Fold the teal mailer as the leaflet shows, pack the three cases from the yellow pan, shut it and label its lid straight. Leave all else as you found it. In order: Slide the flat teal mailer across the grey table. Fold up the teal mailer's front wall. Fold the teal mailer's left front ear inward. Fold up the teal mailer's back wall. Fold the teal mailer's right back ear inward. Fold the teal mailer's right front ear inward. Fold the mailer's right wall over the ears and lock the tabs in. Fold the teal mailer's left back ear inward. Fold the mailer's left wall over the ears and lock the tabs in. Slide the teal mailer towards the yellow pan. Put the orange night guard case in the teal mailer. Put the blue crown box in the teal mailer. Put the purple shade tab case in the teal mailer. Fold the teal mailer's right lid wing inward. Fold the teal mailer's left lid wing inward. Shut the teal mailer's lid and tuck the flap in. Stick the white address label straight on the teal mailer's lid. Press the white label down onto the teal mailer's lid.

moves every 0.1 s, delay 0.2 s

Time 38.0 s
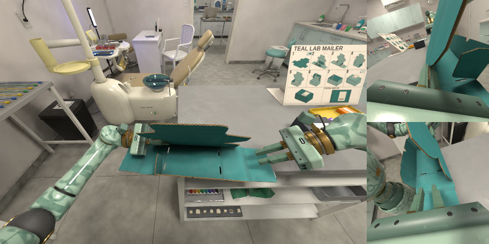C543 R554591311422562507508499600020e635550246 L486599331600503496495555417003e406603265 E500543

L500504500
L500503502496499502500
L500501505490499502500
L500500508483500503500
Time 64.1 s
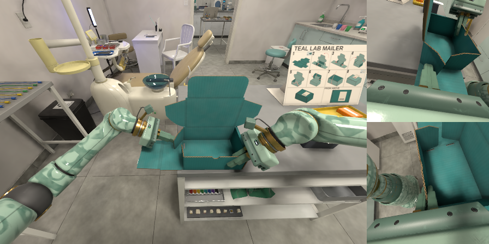C543 R535601312439579498499502600003e625538272 L494606335588548501501501400000e406593277 E500543

L524503511500491500500e519509501
L516501515500491500500
R499501499 L510500516500492500500
L505500511500495500500
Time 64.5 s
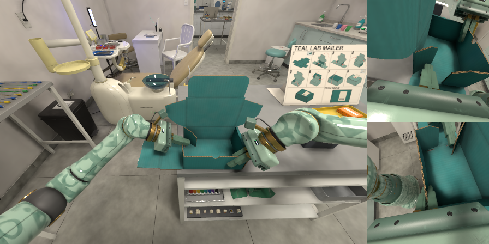C543 R535601312439579499500502600003e625538271 L506607337588547510511501401000e413597277 E500543

hold
hold
L499499499
L494498492500503500500
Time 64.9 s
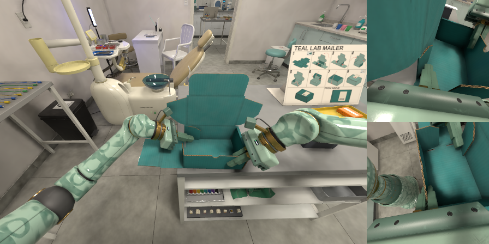C543 R535601312439579499501502600003e625538271 L508607341587547515517500401000e415597278 E500543

L486497485500507500500
L476495483500510501500
L470493485500510502500
L473493490500508502500
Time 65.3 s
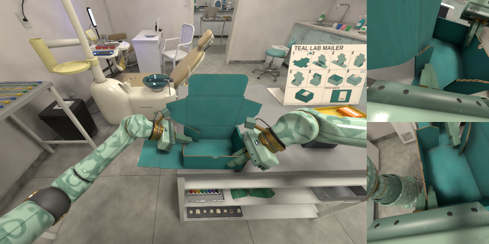C543 R535601312439579499500502600003e625538272 L504606337588547509510500401000e409595277 E500543

L479495494500505502500
L488497497500503501500
hold
hold
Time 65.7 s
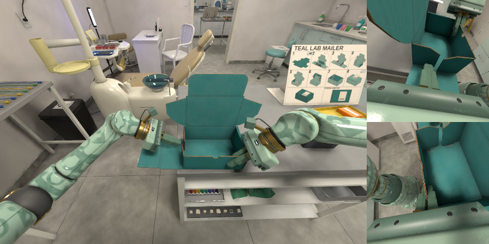C543 R535601312439579498500502600003e625538272 L494604333587550502501501400000e403592276 E500543

hold
hold
L497499485500500501510
L493498469500500501523
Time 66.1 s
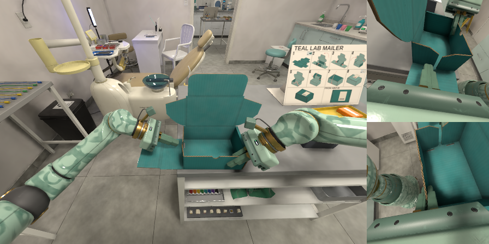C543 R535601312439579498500502600003e625538272 L493604333587550500500501400000e403592276 E500543

L490498456500500501500e478506472
L489498449500500502513e476505468
L489498446500501502500e475502466
L487500448500501502507
